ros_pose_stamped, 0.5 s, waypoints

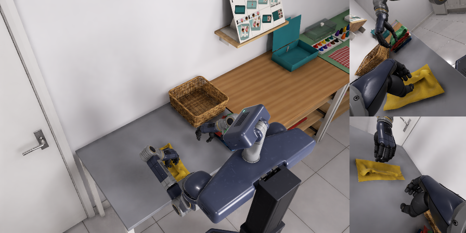R 467 -166 931, 13 10 -99, 77 62 16, 34, tips 15 22 124, 21 71 125, 4 71 125, -12 72 122, -28 74 109. L 462 58 879, 0 -13 -99, 1 99 -13, 16, tips 15 -31 124, 21 -63 125, 4 -62 125, -12 -63 121, -28 -65 109. Base. Camera -398 676 2389, 55 -41 -73, -60 -80 0
right_pose: {position: {x: 0.4666, y: -0.1655, z: 0.9307}, orientation: {x: 0.432, y: 0.898, z: 0.073, w: 0.036}}
right_gripper: {position: 0.0340}
right_thumb: {thumb_x: 0.0152, thumb_y: 0.0221, thumb_z: 0.1239}
right_index: {index_x: 0.0210, index_y: 0.0710, index_z: 0.1253}
right_middle: {middle_x: 0.0043, middle_y: 0.0712, middle_z: 0.1252}
right_ring: {ring_x: -0.0123, ring_y: 0.0720, ring_z: 0.1216}
right_little: {little_x: -0.0278, little_y: 0.0742, little_z: 0.1092}
left_pose: {position: {x: 0.4623, y: 0.0579, z: 0.8794}, orientation: {x: -0.005, y: -0.998, z: 0.065, w: 0.001}}
left_gripper: {position: 0.0158}
left_thumb: {thumb_x: 0.0152, thumb_y: -0.0315, thumb_z: 0.1244}
left_index: {index_x: 0.0213, index_y: -0.0626, index_z: 0.1253}
left_middle: {middle_x: 0.0038, middle_y: -0.0619, middle_z: 0.1254}
left_ring: {ring_x: -0.0122, ring_y: -0.0632, ring_z: 0.1215}
left_little: {little_x: -0.0279, little_y: -0.0651, little_z: 0.1095}
base: {forward: 0.0000, left: 0.0000, turn_left: 0.000}

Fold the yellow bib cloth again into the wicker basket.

right_pose: {position: {x: 0.4725, y: -0.1738, z: 0.9319}, orientation: {x: 0.456, y: 0.886, z: 0.077, w: 0.041}}
right_gripper: {position: 0.0343}
right_thumb: {thumb_x: 0.0153, thumb_y: 0.0219, thumb_z: 0.1242}
right_index: {index_x: 0.0210, index_y: 0.0708, index_z: 0.1250}
right_middle: {middle_x: 0.0043, middle_y: 0.0718, middle_z: 0.1250}
right_ring: {ring_x: -0.0124, ring_y: 0.0714, ring_z: 0.1217}
right_little: {little_x: -0.0277, little_y: 0.0742, little_z: 0.1092}
left_pose: {position: {x: 0.4292, y: 0.0671, z: 0.8498}, orientation: {x: -0.075, y: -0.994, z: 0.075, w: 0.007}}
left_gripper: {position: 0.0156}
left_thumb: {thumb_x: 0.0150, thumb_y: -0.0315, thumb_z: 0.1244}
left_index: {index_x: 0.0213, index_y: -0.0627, index_z: 0.1253}
left_ring: {ring_x: -0.0122, ring_y: -0.0629, ring_z: 0.1214}
left_little: {little_x: -0.0278, little_y: -0.0650, little_z: 0.1095}
base: {forward: 0.0000, left: -0.0002, turn_left: 0.000}
